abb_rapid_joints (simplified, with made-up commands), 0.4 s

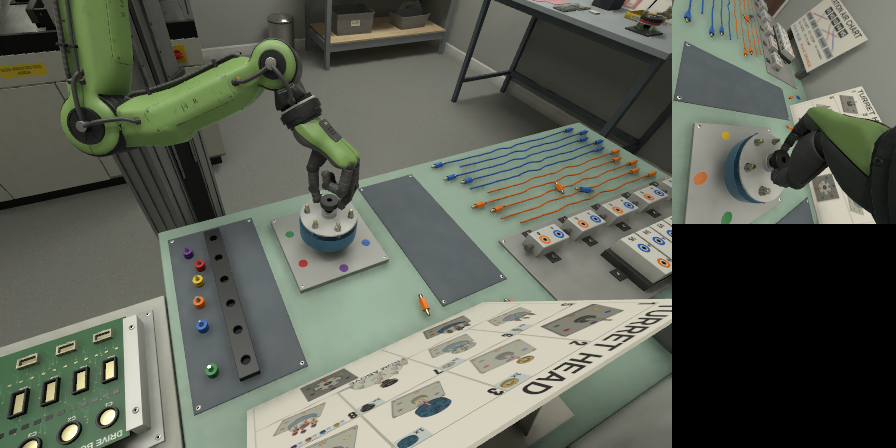R joints -8 27 126 -85 16, 413 -324 968, -6 -30 -95, 98 -18 0, 17, tips 15 24 124, 15 69 126, 7 44 74, -9 40 66. Torso joints 830. Base. Camera 457 -740 1365, -5 67 -74, 99 13 5
MoveAbsJ [-8.3,27.3,125.7,-85.1,16.0], v10, fine, tool0;
g_MoveTo 17.2;
Set_thumb [15.1,24.1,124.4];
Set_index [15.2,68.7,125.6];
Set_middle [6.7,43.8,73.6];
Set_ring [-9.5,40.4,65.8];
Set_torso [830.1];
Set_base [0.0,0.0,0.0];

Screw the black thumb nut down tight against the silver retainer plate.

MoveAbsJ [-7.9,27.4,125.3,-85.8,19.3], v10, fine, tool0;
g_MoveTo 0.6;
Set_thumb [20.5,67.7,104.1];
Set_index [23.4,25.6,103.3];
Set_middle [6.7,43.9,69.6];
Set_ring [-9.9,40.5,61.7];
